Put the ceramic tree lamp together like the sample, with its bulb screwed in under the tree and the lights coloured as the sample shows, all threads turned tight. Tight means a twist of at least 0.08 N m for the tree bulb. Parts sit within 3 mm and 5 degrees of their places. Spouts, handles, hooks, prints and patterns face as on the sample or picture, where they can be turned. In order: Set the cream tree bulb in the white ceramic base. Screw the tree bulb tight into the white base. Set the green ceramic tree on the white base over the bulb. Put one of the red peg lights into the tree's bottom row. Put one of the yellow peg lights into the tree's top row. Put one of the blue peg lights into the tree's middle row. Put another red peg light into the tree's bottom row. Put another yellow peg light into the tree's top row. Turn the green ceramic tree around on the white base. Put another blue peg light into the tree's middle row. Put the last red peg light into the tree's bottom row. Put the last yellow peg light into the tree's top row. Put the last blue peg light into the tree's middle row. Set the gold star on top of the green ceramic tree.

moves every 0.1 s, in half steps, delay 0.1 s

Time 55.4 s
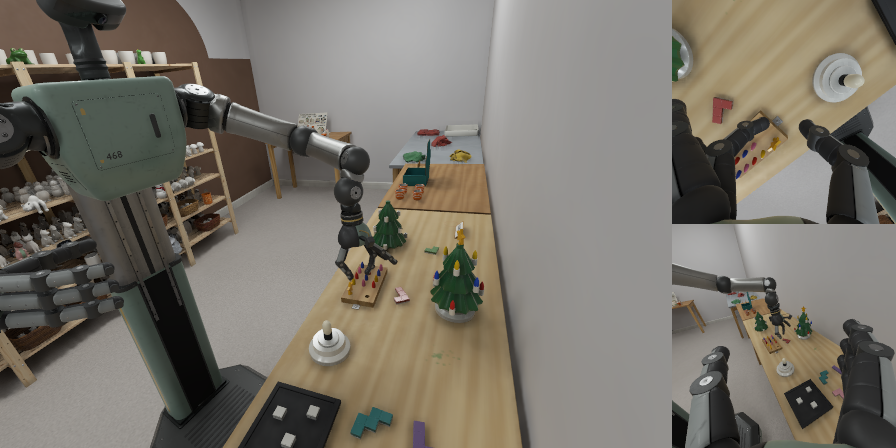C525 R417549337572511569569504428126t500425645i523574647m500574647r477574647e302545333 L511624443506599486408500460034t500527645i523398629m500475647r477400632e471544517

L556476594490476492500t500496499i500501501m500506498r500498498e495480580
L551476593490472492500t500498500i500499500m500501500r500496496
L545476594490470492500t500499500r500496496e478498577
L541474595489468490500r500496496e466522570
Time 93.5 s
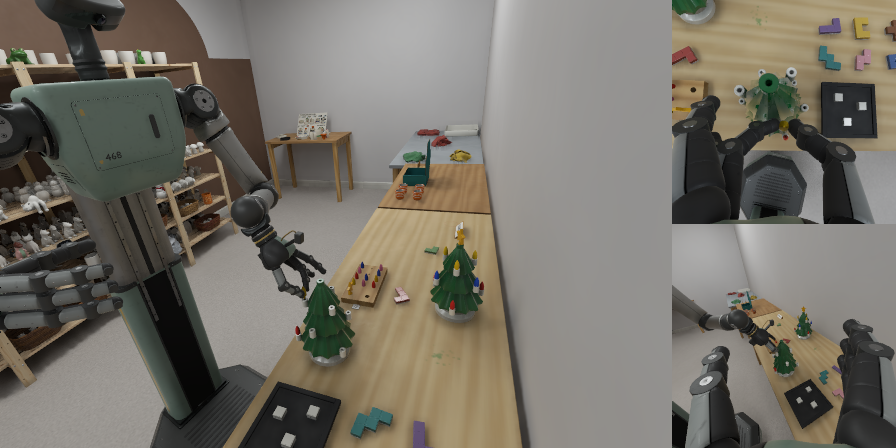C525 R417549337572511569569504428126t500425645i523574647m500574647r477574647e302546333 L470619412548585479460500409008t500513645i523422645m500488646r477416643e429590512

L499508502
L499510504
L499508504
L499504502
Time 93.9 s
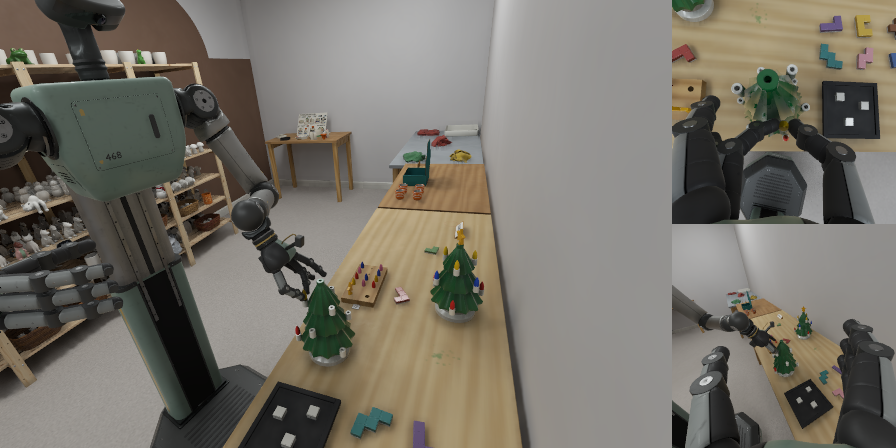C525 R417549337572511569569504428126t500425645i523574647m500574647r477574647e302546333 L470621412549585479460500409008t500513645i523422645m500488646r477416643e429590513

hold
hold
hold
Lt500496498m500506498r500498499
Lt500500499m500501500r500499500
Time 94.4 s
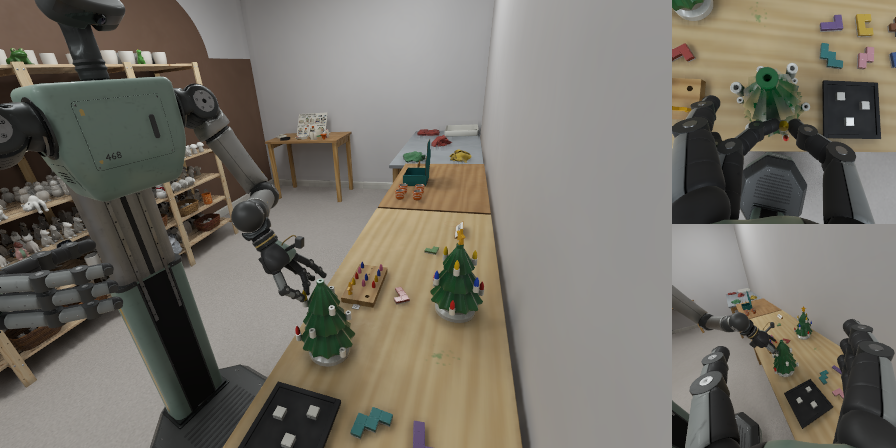C525 R417549337572511569569504428126t500425645i523574647m500574647r477574647e302546333 L470622412549585479460500409008t500513645i523422645m500488646r477416643e429589513

Lt500501500m500499500
hold
Lt500501500m500499499r500501500
Lt500502500i500498499r500499500
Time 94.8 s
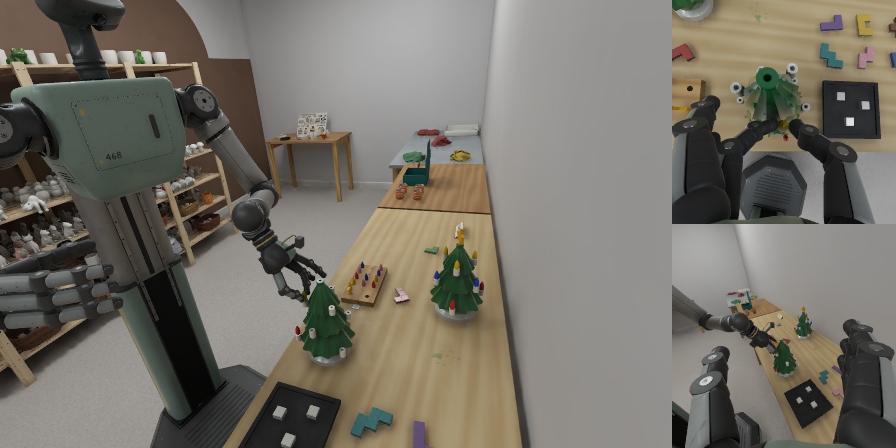C525 R417549337572511569569504428126t500425645i523574647m500574647r477574647e302546333 L470622412549585479460500409011t500515645i523422645m500486646r477415643e429589513

Lt500505500i500495498m500496500r500498499
Lt500504500i500496498r500499500
Li500490494m500497500r500492495
Li500487492m500499500r500492494
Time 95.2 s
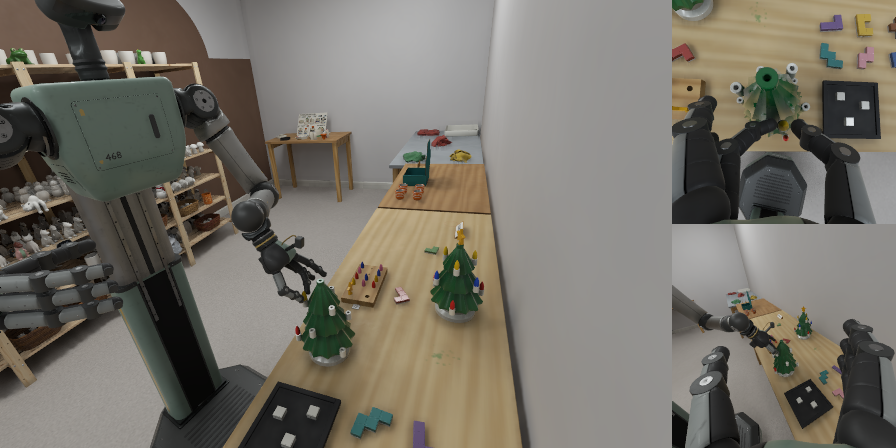C525 R417549337572511569569504428126t500425645i523574647m500574647r477574647e302546333 L470622412549585479460500409018t500518645i523418643m500483646r477414642e429589513

L493494506i500485490r500487491
L482482511i500487491r500489492
L476476526i500491493r500492493
L476476547r500495496e486502534
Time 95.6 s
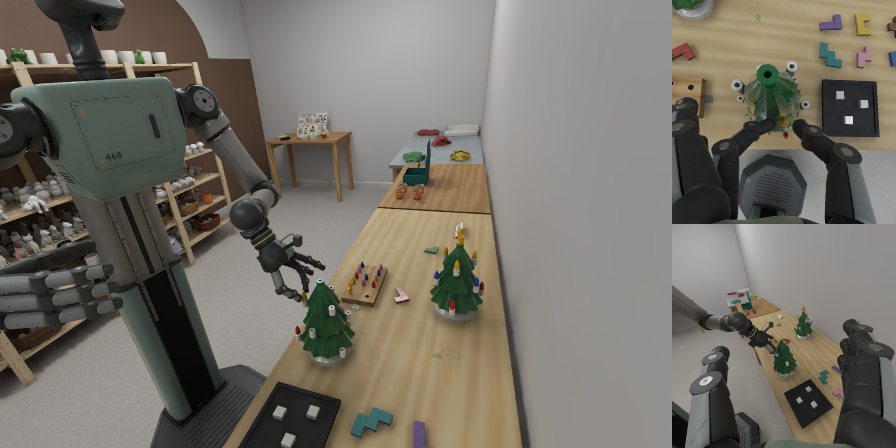C525 R417549337572511569569504428126t500425645i523574647m500574647r477574647e302546333 L467619413549585478459500409019t500519645i523401632m500482646r477400632e430589515

L488494569500502500500i500498498e469506557
L512520584500504500500i500497497r500496496e454506575
L528540592500506500500r500498498
L535546594500506500500
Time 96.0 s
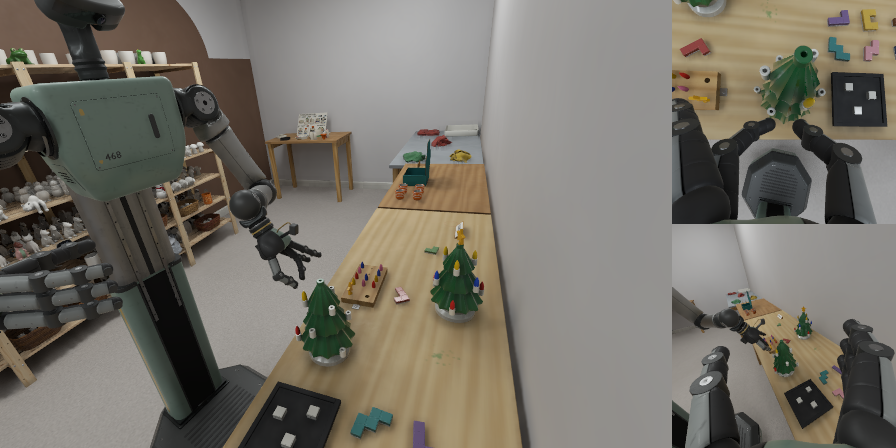C525 R417549337571511569569504428126t500425645i523574647m500574647r477574647e302545333 L467620428548585477457500410019t500519645i523400631m500482646r477399630e420590530

L537544592500506500500r500497497
L536544590500506498500
L539544591501506498500
L543544592501506498500
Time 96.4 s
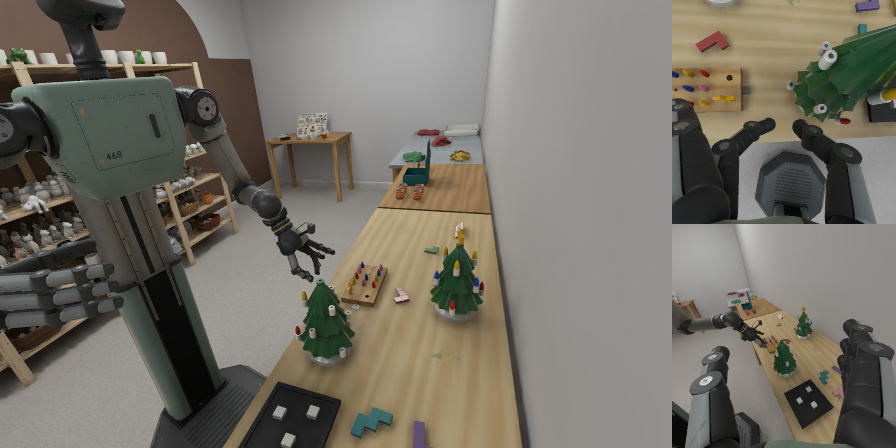C525 R417549337572511569569504428126t500425645i523574647m500574647r477574647e302545333 L475631447546585475452500412019t500519645i523400631m500482646r477400631e396593537

L547544592500506498500e435510477
L551544591500508500500e471506480
L555540590502510500500
L554534586502510500500
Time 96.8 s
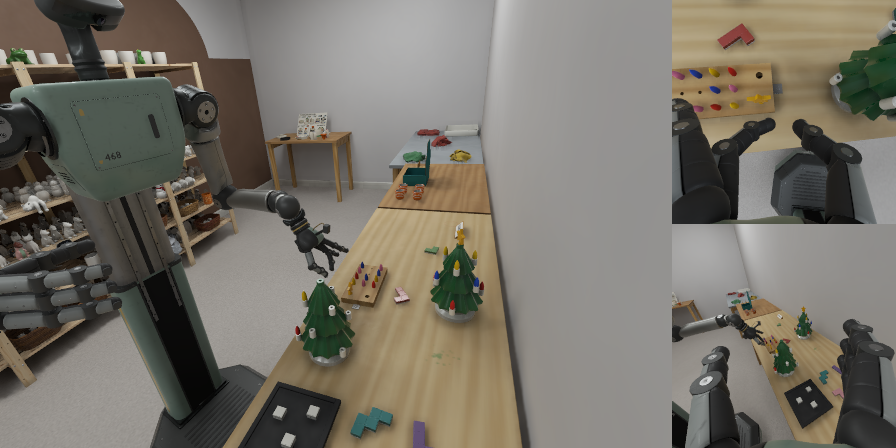C525 R417549337572511569569504428126t500425645i523574647m500574647r477574647e302545333 L485640466545585472447500415019t500519645i523400631m500482646r477399631e387595533

L556524587500510500500e539496515
L559518591500512500500
L559512591500512500500
L558508589500510500500
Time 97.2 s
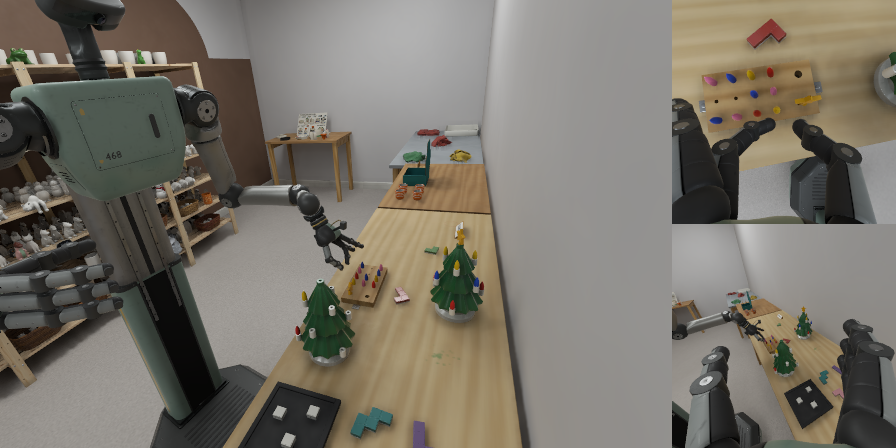C525 R417549337572511569569504428126t500425645i523574647m500574647r477574647e302545333 L498646485542585468440500420019t500519645i523400631m500482646r477399631e396593538

L558508587500510500500
L550516578500510500500
L537522559500506500500
L518526533
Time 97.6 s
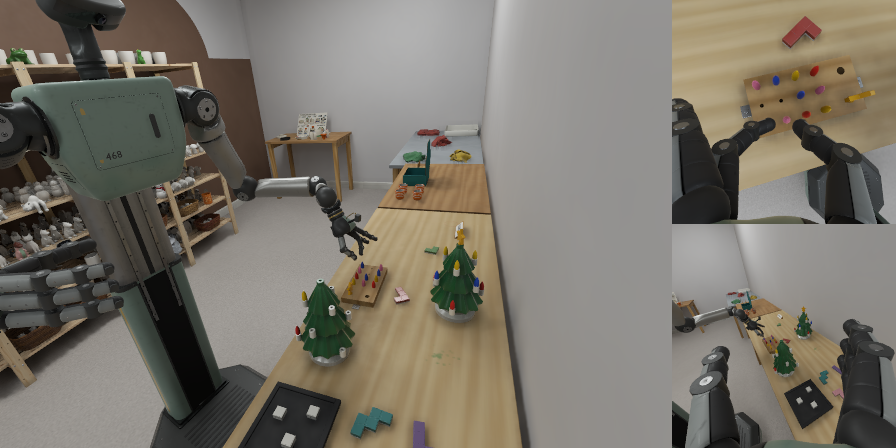C525 R417549337572512569569504428126t500425645i523574647m500574647r477574647e302545333 L510649502539585465434500425019t500519645i523400631m500482646r477399631e407589544

L507522513
hold
hold
hold
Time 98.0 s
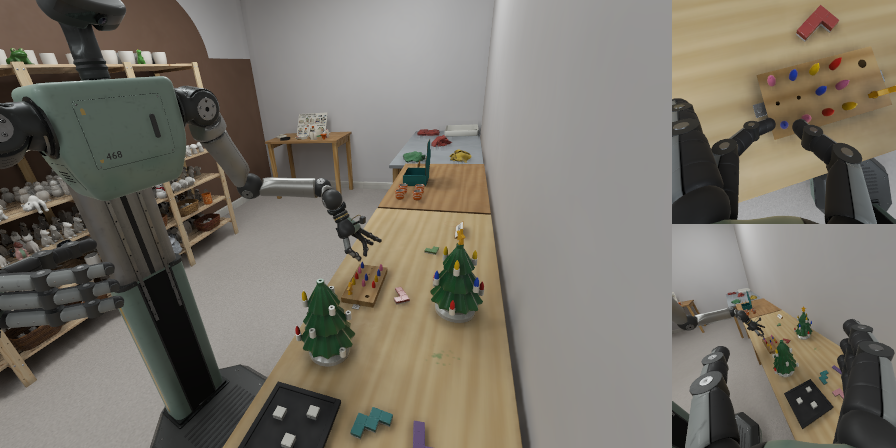C525 R417549337572511569569504428126t500425645i523574647m500574647r477574647e302545333 L512652505539585465434500425019t500519645i523400631m500482646r477399631e408589544

hold
hold
hold
L498500500
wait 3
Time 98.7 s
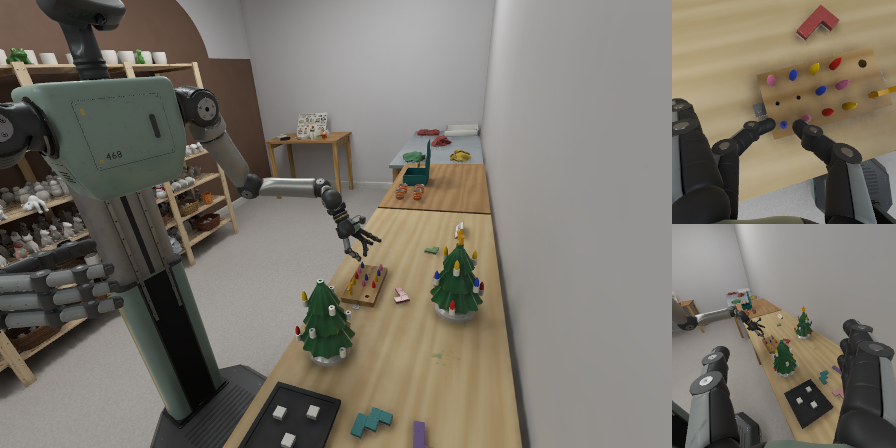C525 R417549337572511569569504428126t500425645i523574647m500574647r477574647e302545333 L511653505539585465434500425019t500519645i523400631m500482646r477399631e408589544

L496510501
L496522501500502498500
L496528501
L498526500500500500500
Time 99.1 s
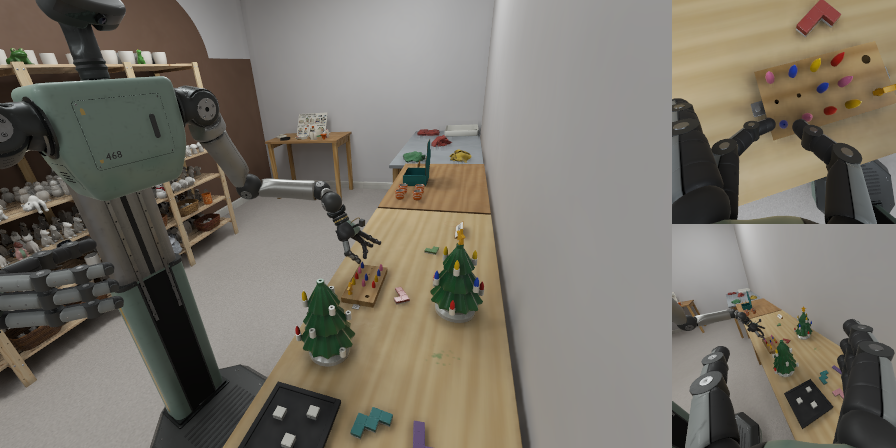C525 R417549337572511569569504428126t500425645i523574647m500574647r477574647e302545333 L511657505540585465433500425019t500519645i523400631m500482646r477399631e407589543

L498524500
L498520500t500499500i500498498r500498498
L498514500t500495500m500504500
L498508500
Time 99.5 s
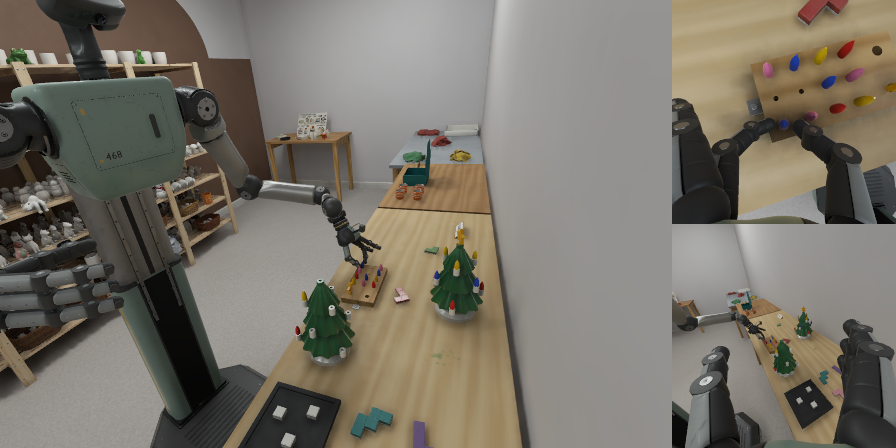C525 R417549337572512569569504428126t500425645i523574647m500574647r477574647e302545333 L511661505539585465434500425017t500518645i523400632m500483646r477400632e407590542

hold
Lt500495500i500497497m500504500
hold
L500498502t500499500m500501500
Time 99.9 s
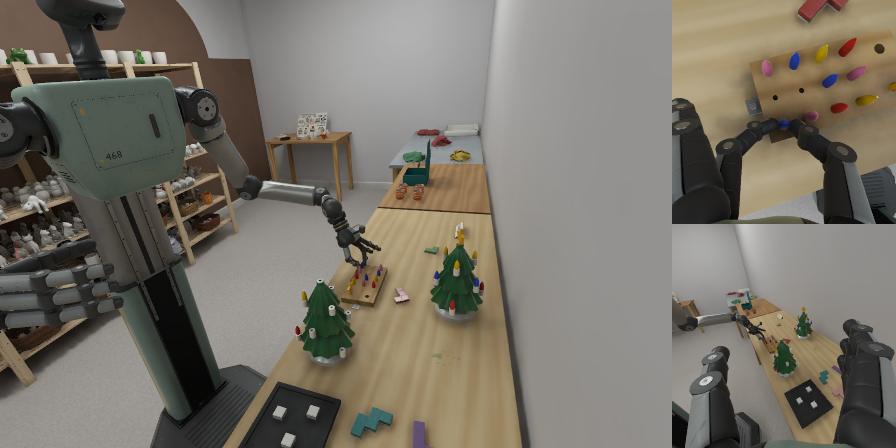C525 R417549337572511569569504428126t500425645i523574647m500574647r477574647e302545333 L511662505539585465434500425010t500514645i523401632m500486647r477400632e407590542

L500486502t500497499i500498498m500506498r500498498
L499470502t500494497i500501501m500511495r500502501
L498454500t500496498i500504503m500507497r500504504
L495440495m500505498
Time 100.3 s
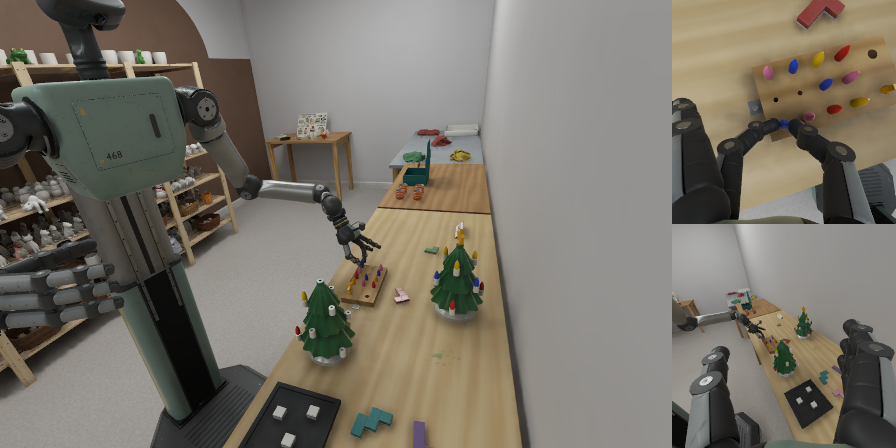C525 R417549337572512569569504428126t500425645i523574647m500574647r477574647e302545333 L511656505539585465434500425008t500514645i523403634m500488646r477404635e407589543

L481430472500504500500r500501501e498498507
L465430447500508500500t500495498i500503502m500506498r500502501
L454440429500510500500i500505503m500508497r500503502
L447452418498510500500t500494498i500506504m500509497r500504502
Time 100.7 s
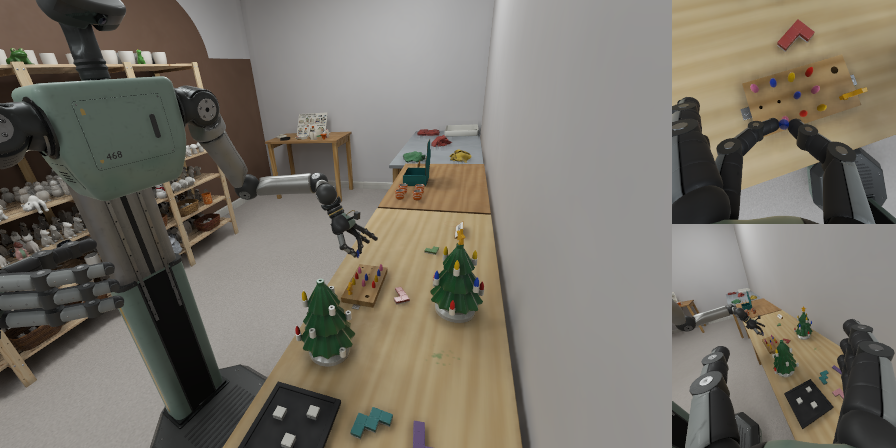C525 R417549337571512569569504428126t500425645i523574647m500574647r477574647e302545333 L504642494538585464430501428009t500514645i523408637m500487646r477407637e405590543

L446464412498510500500t500493497i500507504m500510496r500506504
L447472410500512500500t500494498i500507504m500509497r500507504
L451480407500512500500t500496499m500505499r500507504
L452484405498512500500i500502501r500503501
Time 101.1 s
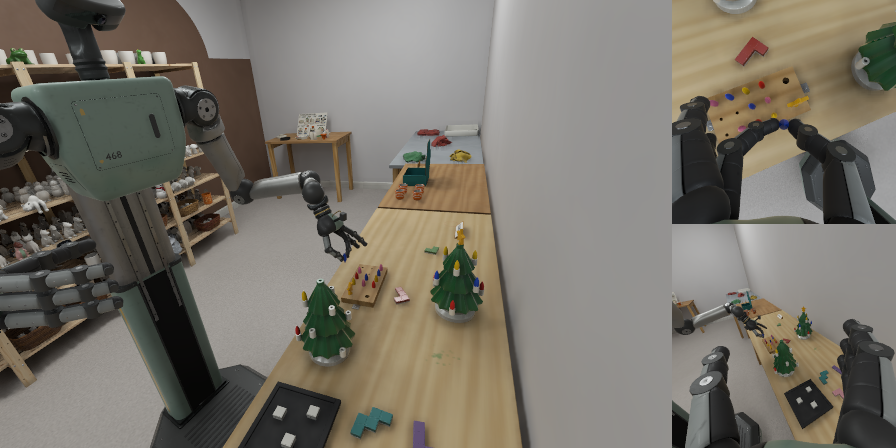C525 R417549337572511569569504428126t500425645i523574647m500574647r477574647e302545333 L493636474535585461425501434009t500513645i523415642m500487646r477414641e402593536

L450484405498512500500i500499499m500506498r500499500
L448484405499514502500i500497499r500498499
L445484410499514502500
L446482412500512500500i500498499r500499499
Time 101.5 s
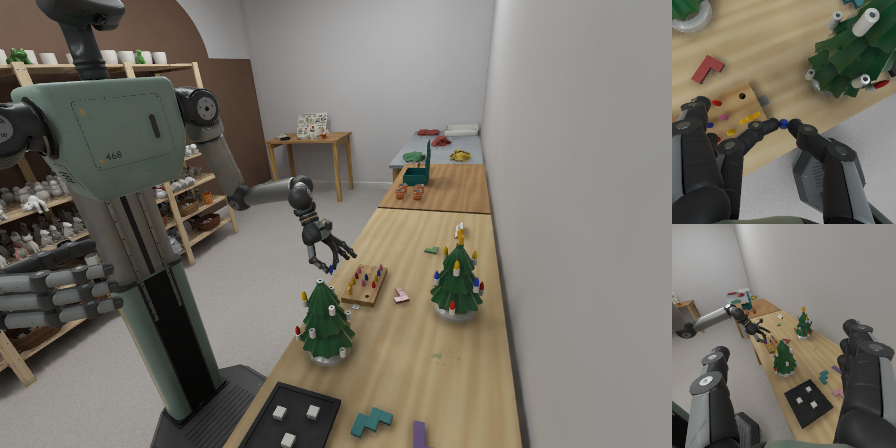C525 R417549337572511569569504428126t500425645i523574647m500574647r477574647e302545333 L481632453531585457419500442009t500513645i523413641m500487647r477414641e402596527

L445482417500510500500
L451482425498510500500i500498499
L465488441498508500500i500499499
L481494457500504500500
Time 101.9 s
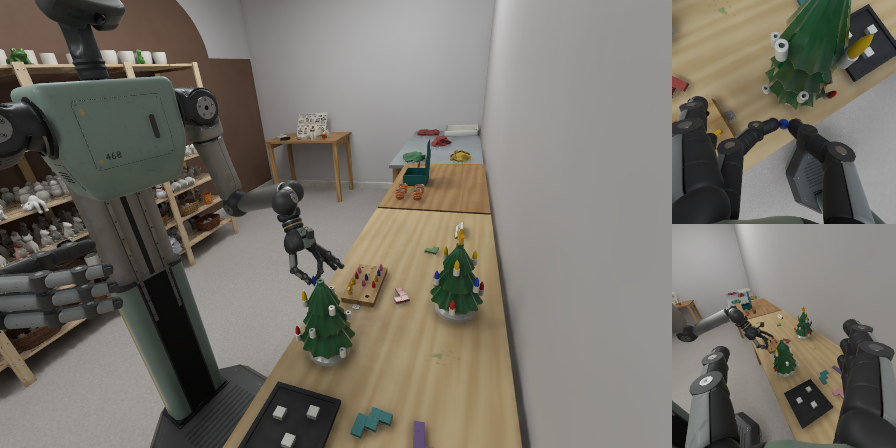C525 R417549337572511569569504428126t500425645i523574647m500574647r477574647e302545333 L471629437528585455415500447009t500513645i523411640m500487647r477413640e400597519

L494500466i500499499
L504506474i500500499r500499500
L505504488
hold
